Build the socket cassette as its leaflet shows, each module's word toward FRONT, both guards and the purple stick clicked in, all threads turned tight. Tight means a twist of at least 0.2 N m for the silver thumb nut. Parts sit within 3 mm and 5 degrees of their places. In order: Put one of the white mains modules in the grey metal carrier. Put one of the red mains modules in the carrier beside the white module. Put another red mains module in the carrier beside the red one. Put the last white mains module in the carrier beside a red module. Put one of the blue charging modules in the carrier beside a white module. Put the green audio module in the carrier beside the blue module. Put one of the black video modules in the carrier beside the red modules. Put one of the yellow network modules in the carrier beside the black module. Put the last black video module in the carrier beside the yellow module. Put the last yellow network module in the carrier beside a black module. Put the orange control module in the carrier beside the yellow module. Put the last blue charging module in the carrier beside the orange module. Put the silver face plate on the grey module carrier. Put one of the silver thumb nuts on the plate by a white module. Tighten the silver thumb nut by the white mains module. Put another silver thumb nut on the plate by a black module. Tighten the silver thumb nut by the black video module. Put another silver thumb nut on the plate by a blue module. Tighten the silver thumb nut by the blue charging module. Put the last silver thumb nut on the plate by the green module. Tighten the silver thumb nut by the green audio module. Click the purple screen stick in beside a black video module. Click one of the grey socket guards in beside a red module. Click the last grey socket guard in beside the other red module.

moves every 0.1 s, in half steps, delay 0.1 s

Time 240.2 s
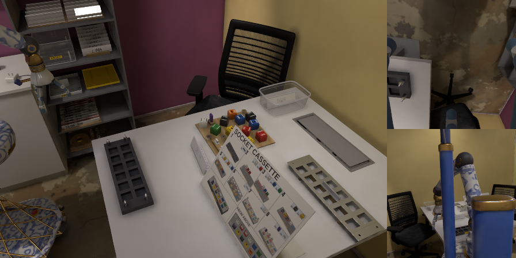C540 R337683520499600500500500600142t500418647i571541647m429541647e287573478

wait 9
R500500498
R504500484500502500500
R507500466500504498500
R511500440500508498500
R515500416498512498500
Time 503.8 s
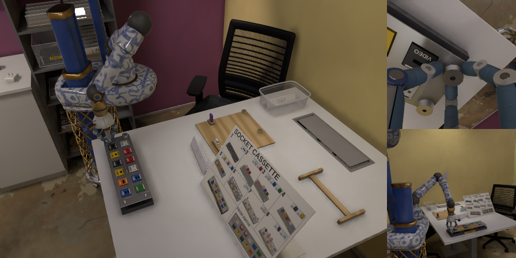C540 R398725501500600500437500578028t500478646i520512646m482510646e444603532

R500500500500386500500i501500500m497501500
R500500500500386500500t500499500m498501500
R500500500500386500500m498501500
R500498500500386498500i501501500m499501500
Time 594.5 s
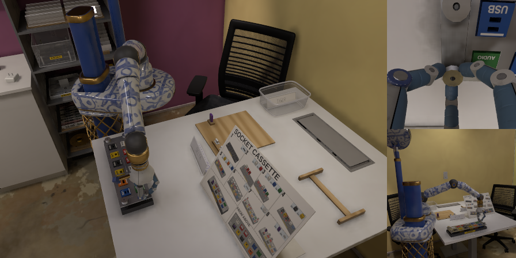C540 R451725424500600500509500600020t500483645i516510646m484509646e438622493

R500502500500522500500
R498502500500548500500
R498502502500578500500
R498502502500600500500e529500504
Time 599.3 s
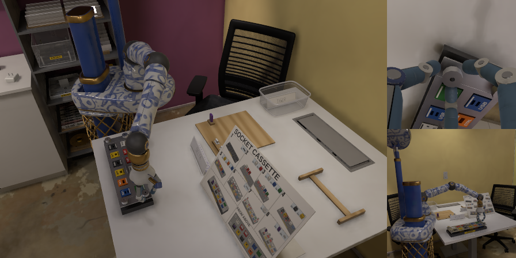C540 R451725424500600500412500452033t500475646i522512646m479512646e462629498

R498498500502382500500
R502498500502382500500e485494496
R500500500500384500500
R500500502500382500500
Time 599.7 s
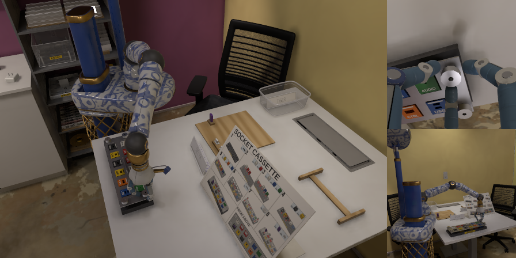C540 R451725424500600500480500402034t500475646i522512646m478513647e459627497

R498498500500380500500
R500498498500384500500
R500500500500384502500
R500500500500382502500
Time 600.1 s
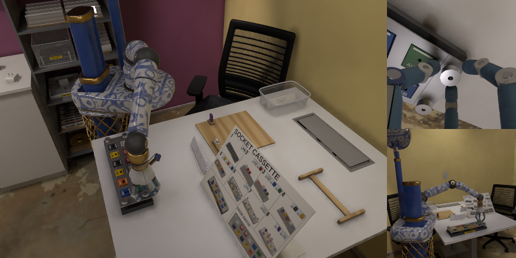C540 R451725424500600500562500422034t500475646i522512646m478513647e453624496

R500498500502382502500
R500498500502382500500
R500500500500384500500
R500500500500384500500
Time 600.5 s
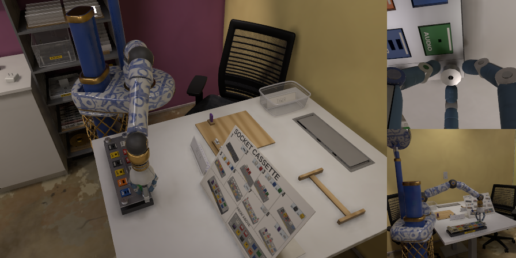C540 R451725424500600500600500498034t500475646i522512646m478513647e448623495

R500500500500384500500
R500500500500382500500e481498496
R500498500500382502500
R500498500500384502500
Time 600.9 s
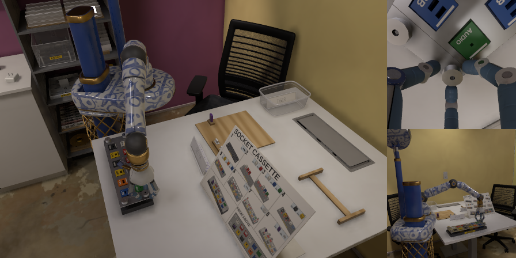C540 R451725424500600500566500575034t500475646i522512646m478513647e443622494

R500500500500392500500
R500500500500430500500
hold
R500500502500496500500
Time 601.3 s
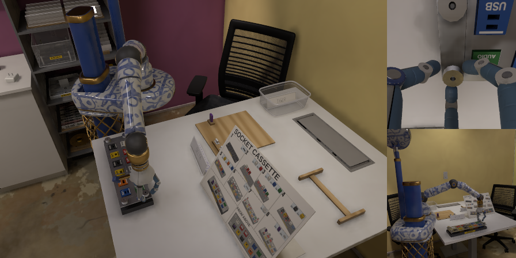C540 R451725423500600500509500600034t500475646i522512646m478513647e440622493

hold
hold
R500498500500502500500t500502501i498500501m503499500
R500498502500504500500t500507501i494497501m505497500
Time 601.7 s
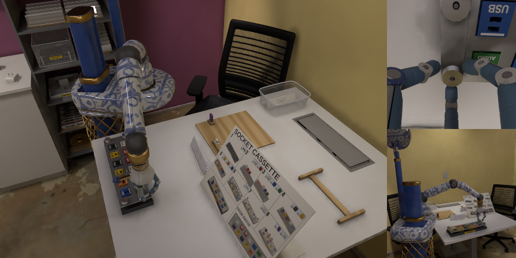C540 R451725424500600500509500600034t500475646i522512646m478513647e440622494

R500496502500504500500t500505500i492496500
R500498502500504500500t500506500i495497500m505497500
R500498502500504500500t500502499i499499499m505497499
R502498502500506500500t500504498i495497497m503498498
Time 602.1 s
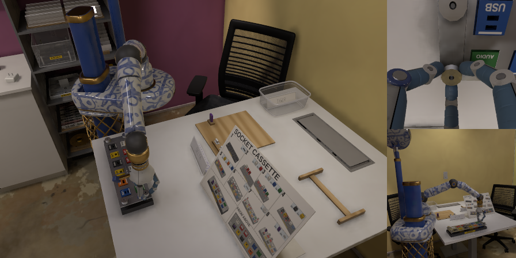C540 R451725424500600500512500599023t500480647i517510648m483510647e440621494

R502500500500522500500t500507496i490495495m507496496
R500500500500544500500t500509496i488494494m508495495
R500498500500572500500m507495496
R500498502500596500500t500509497i488494495m507494496
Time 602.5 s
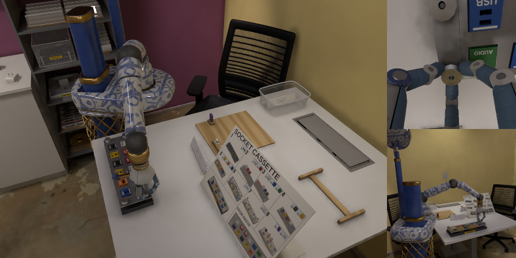C540 R451725424500600500535500594021t500481646i517509646m485509646e442621494

R500498502500610498500
R500498500500610498500t500510496i488493495m509494496
R500498500500612500500t500512495i487493494m511494495
R500498502500612500500i486492493m512493494
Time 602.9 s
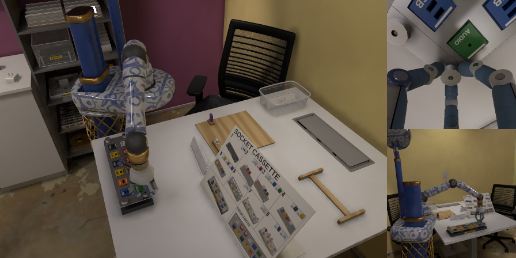C540 R451725424500600500591500541021t500481647i516509647m484509646e446622495

R502498502500610500500
R502498502500608500500i487492493
R500498502500612500500
R500500502500610500500e529510506
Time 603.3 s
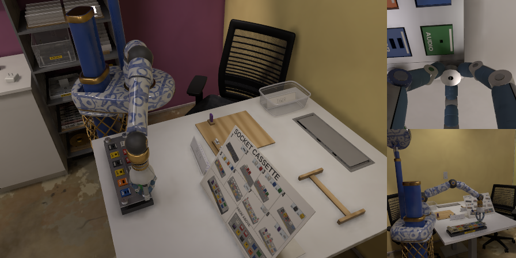C540 R451725424500600500592500461020t500481647i515509647m484509646e451623496

R500500502500610500500
R500498502500610500500
R500498502500610500500
R502500502498610500500
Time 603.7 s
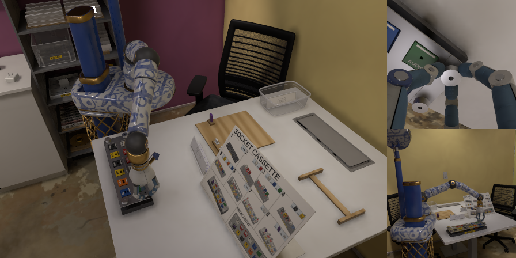C540 R451725424500600501535501406020t500482647i515510647m484510646e457626496

R502500502498612500500i488490493m512491493
R500500502500610500500
R500500502500612500500
R502500504500610500500
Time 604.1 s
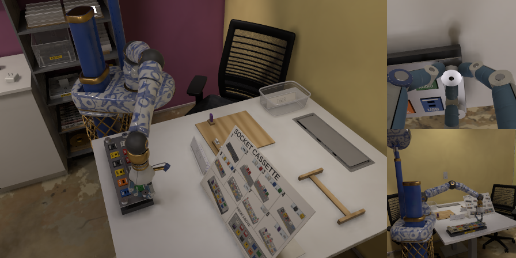C540 R451725424500600500455500411020t500482647i516510647m484510646e461628497

R502500504500610498500
R502500502500610500500e521516505
R502500502500610500500
R502500502500610500500
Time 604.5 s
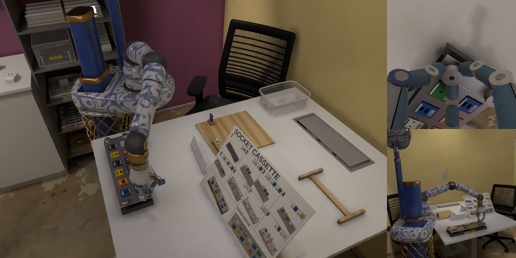C540 R451725424500600500404500472020t500483646i516510647m485510646e464631498

R500500502498610500500
R502500502500610500500i486490492m510490494
R502500504500610500500
R502500502500610500500e517518504
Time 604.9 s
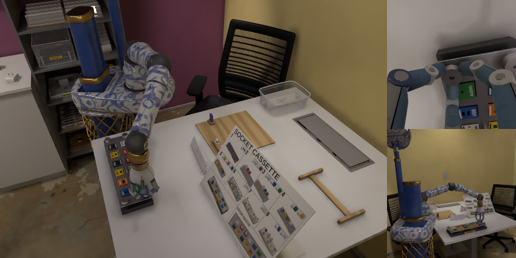C540 R451725424500600500414500551020t500483646i517510647m485510646e467633499

R502500502500610500500
R502500502500604500500
R500500502500566500500
Ri484492492m508490495
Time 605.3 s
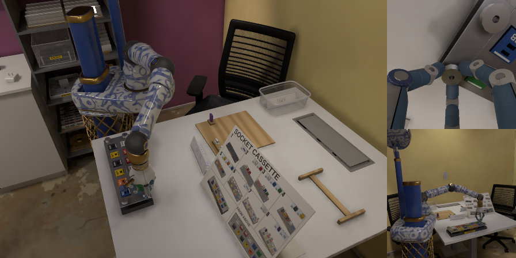C540 R451725424500600500472500596020t500482647i517509647m486510646e469636499

hold
hold
R502500502500496500500t500506497i492496496m504495497
R502500502500490500500t500501500i500499500m501500500
